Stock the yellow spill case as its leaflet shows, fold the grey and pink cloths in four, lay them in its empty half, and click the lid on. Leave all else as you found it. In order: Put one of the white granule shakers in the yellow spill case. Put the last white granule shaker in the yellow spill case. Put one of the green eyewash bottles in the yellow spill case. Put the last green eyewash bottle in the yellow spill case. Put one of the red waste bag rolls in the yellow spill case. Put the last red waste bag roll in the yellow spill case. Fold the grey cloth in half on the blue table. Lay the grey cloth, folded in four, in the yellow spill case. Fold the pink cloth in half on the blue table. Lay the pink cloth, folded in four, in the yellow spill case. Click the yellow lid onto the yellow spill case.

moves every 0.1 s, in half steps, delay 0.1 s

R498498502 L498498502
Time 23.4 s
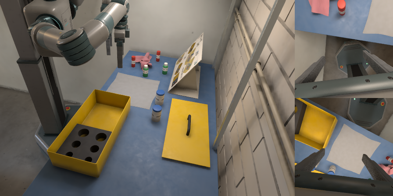C540 R476632483500600500495500600128e447577404 L447663575500600500505500400128e448524620

L498490502e501506520
L498476502e500510544
L498472502e500512550
hold
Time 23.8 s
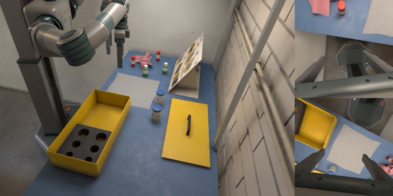C540 R476632483500600500495500600128e447577404 L447660575499600500506500400128e447524625

hold
hold
hold
hold
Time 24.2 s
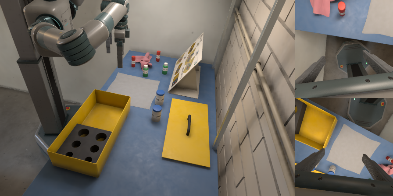C540 R476632483500600500495500600128e447577404 L447659574499600500505500400128e447525627

hold
L495498505
hold
hold
hold
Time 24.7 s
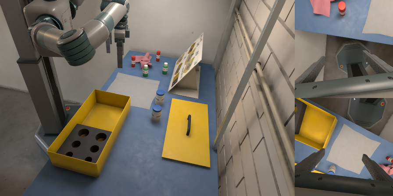C540 R476632483500600500495500600128e447577404 L447659575499600500505500400128e447525627

hold
B500497498
B500490494
B499480488
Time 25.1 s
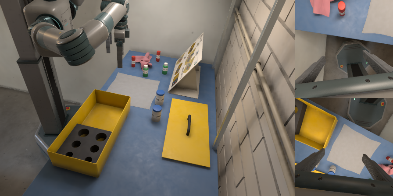C540 R476631481500600500495500600128e446577402 L447659573499600500505500400128e448525625

B498469482
B498460476
B498452471
B497446467
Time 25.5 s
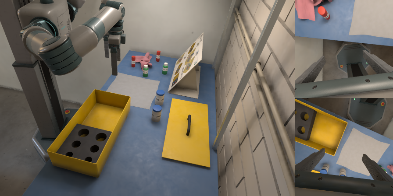C540 R471631457500600500502500600128e436577380 L449659551499600500498500400128e453525602

B496440464
B495436461
B495434460
B496434460
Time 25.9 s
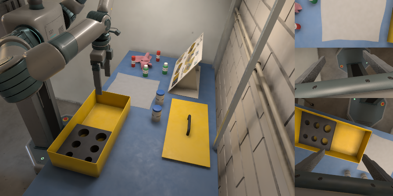C540 R459632417500600500514500599128e416577346 L448659513499600500486500401128e458525564

B496435460
B496437461
B496441464
B497446467
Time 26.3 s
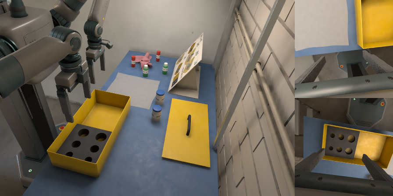C540 R443632379500600501525500597128e391577313 L443659476500600501475501403128e458525526

B497453471
B498462476
B498471482
B499480488
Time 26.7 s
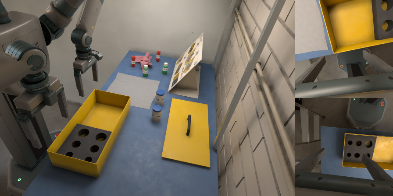C540 R430632356500600501532499595128e374577295 L437659452500600501468501405128e457525502

B500490495
hold
hold
hold
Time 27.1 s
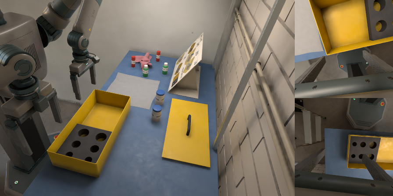C540 R429631354500600500533500594128e372577292 L436659450500600500467500406128e456525498

hold
hold
hold
hold
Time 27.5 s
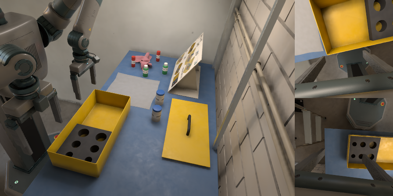C540 R428632353500600500533500594128e371577292 L436659449500600501467501406128e456525498

hold
L523500509500510500460e535532539
R498498502 L549498514500522500460e564564581
L578500520500534500460e586600620
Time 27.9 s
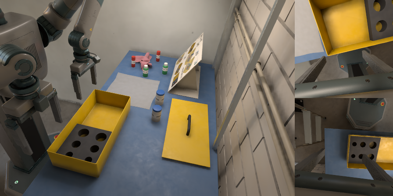C540 R428632353500600500533500594128e372577292 L439659450500600501462501407093e461529504

L596500524498542500487e586622634
L605500527498546500500e567618627
L607498530500546498500
L607498528500546498500e526578584
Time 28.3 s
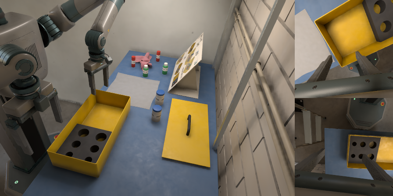C540 R429632353500600500533500594128e371577292 L457659455499600500439499421080e472548526

L608498526500548498500e521574573
L608502526500548498500
L609504528500548498500
L607506528500548498500
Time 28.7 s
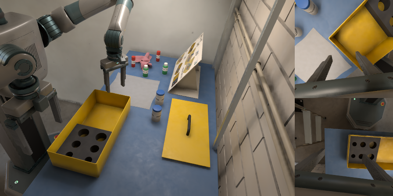C540 R428632353500600500533500594128e371577292 L476659459499600500419499441080e475559538

L606508525500548498500
L606512525500548498500
L606514525498548498500e509534509
L606518525498548498500
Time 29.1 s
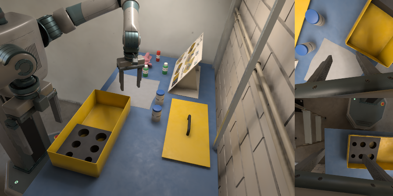C540 R428632353500600500533500594128e371577292 L495661464499600500406499467080e477566542

L606518525498548498500
L606520525500548498500
L608520526500546498500
L606520525500546498500e519536478
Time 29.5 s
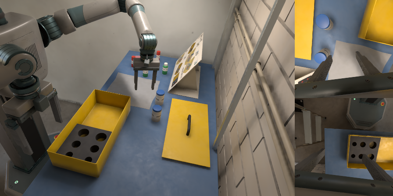C540 R428632353500600500533500594128e371577292 L514665468499600500400499495080e479573542

L604520523498546498500e517532476
L590518521500542496500
L572514517500534496500
L545508510500522496500
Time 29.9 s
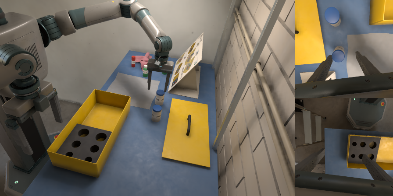C540 R429632353500600500533500594128e371577292 L530669472499600500402499520080e481578538

hold
hold
hold
hold
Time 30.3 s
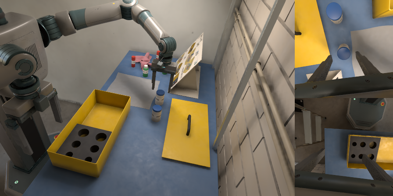C540 R428632353500600500533500594128e371577292 L533669473500600500403500525080e482579538

hold
L498498502
L498496500
hold
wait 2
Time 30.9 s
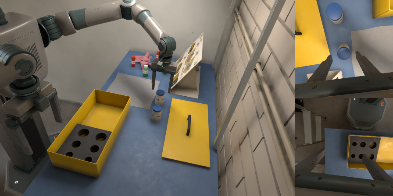C540 R428632353500600500533500594128e371577292 L533669473500600500403500524080e482579538

L496516498
L497536496
L495558493
L495564493
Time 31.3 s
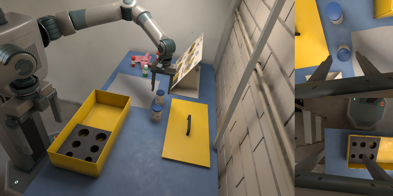C540 R428632353500600500533500594128e371577292 L533674472500600500403500524080e483582537

L495554495e510530485
L496534500e508516485
L498516500
hold
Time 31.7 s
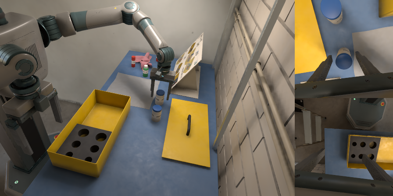C540 R428632353500600500533500594128e371577292 L532682471500600500403500524080e484585535

hold
L500498502500500500462
hold
hold
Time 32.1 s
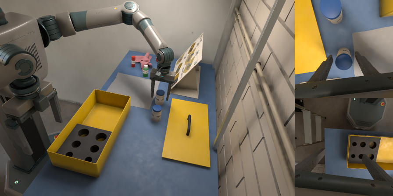C540 R428632353500600500533500594128e371577292 L533682471500600500403500524047e484585535

L498498500
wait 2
L498472502
L498444502
L498406500
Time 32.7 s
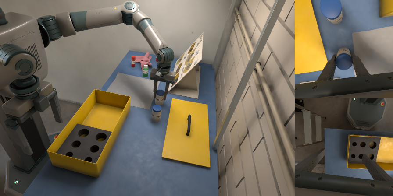C540 R429632353500600500533500594128e371577292 L533680471500600500403500524048e483584536

L494384499e487448504
L487380490e489442495
L476388479e489444489
L460412463e492452481
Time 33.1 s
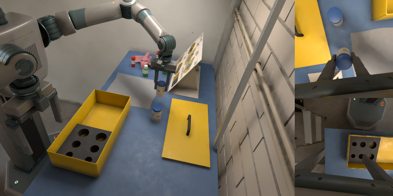C540 R428631353500600500533500594128e371577292 L532661470500600500403500524048e481574537

L448432447e495462475
L430458431e499466464
L418474417e502472454
L407488408e505476444
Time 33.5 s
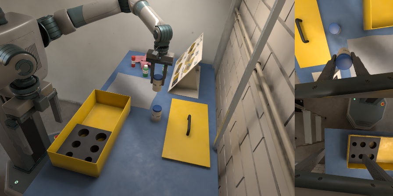C540 R428632353500600500533500594128e371577292 L522651460501600500403500524048e480567532

L404492401e506478436
L402496401e507480430
L402496401e506482424
L402496401e502482418
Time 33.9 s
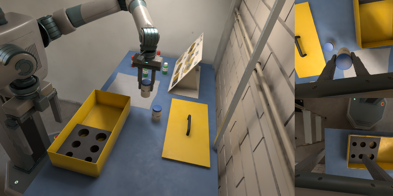C540 R428632353500600500533500594128e371577292 L506650443501600501403500524048e481563520

L402496401e499480411
L401496403e497482409
L401496403e494484404
L401496403e490486402
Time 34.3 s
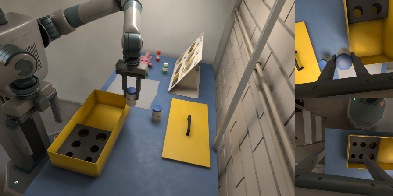C540 R428632353500600500533500594128e371577292 L489649425501600501403500524048e480559505

L404496401e485486397
L404496401e481488395
L405498405e479494397
L415512419e481504407
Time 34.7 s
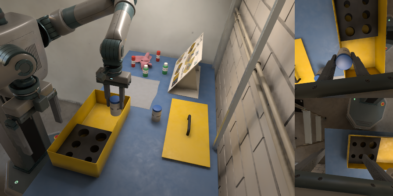C540 R428632353500600500533500594128e371577292 L473649407500600501403500524048e477556486

L434532435e486516422
L457560460e497534441
L478580481e507546459
L491584495e513548473
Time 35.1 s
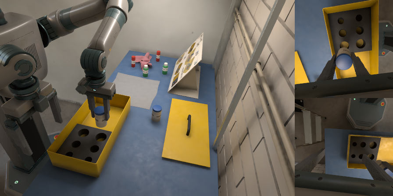C540 R428632353500600500533500594128e372577292 L462656396500600501403500524048e476560474

L496574500e512544481
L498546502e508530487
Le505516495
hold
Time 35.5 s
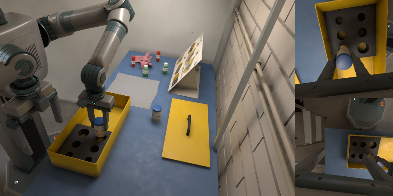C540 R428632353500600500533500594128e372577292 L462668396500600500403500524048e477565472

hold
hold
hold
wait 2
L500498504
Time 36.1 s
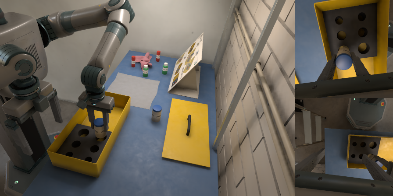C540 R428632353500600500533500594128e372577292 L462668396500600500403500524048e477565472

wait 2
L498506502
L496516501
L496524501
L498528502
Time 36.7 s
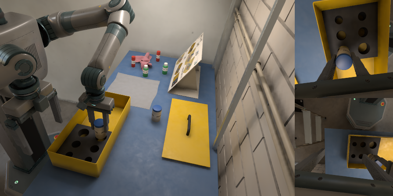C540 R428632353500600500533500594128e372577292 L461671396500600500403500524048e478567471

L498536502
L498542502e504528486
L498548504e504528486
L498540504e503526488
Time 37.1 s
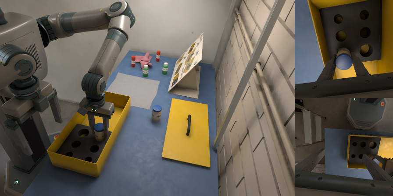C540 R428632353500600500533500594128e372577292 L461678395500600500403500524048e478571469

L498526504e503520492
Le502512496
hold
hold
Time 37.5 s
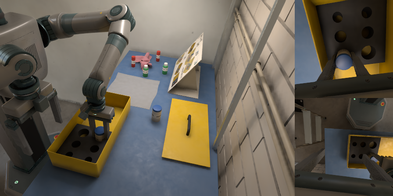C540 R428632353500600500533500594128e372577292 L461681395500600500403500524048e479573468

hold
L497500506500500500513
hold
L500498504
hold
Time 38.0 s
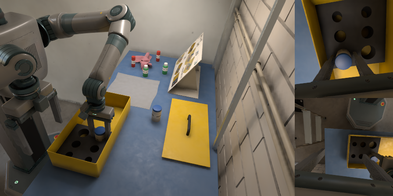C540 R428632353500600500533500594128e372577292 L461681396500600500403500524061e479573469

L500494502
L498476502
L498450502
L500416502e492456517
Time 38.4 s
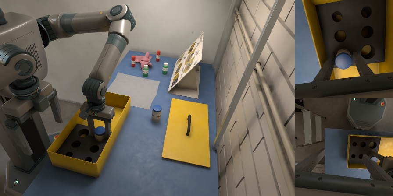C540 R428632353500600500533500594128e372577292 L461679396500600500403500524061e478571469

L501394504500500500520e489444525
L516396514e492446535
L535414527e500462546
L565448544e512486562
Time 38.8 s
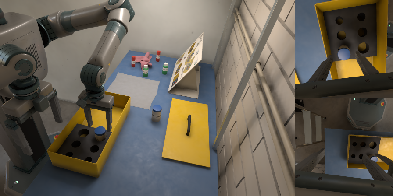C540 R428632353500600500533500594128e372577292 L463663397501600500403501524081e477561475

L589476560e523506575
L604494570e526518578
L608500574e524522578
L608502574e521524571
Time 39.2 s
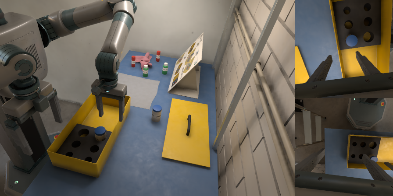C540 R429632353500600500533500594128e372577292 L478658407500600500403500524081e481563489

L606506572e518526567
L606512572e517530561
L606520572e517538555
L606524572e516540548
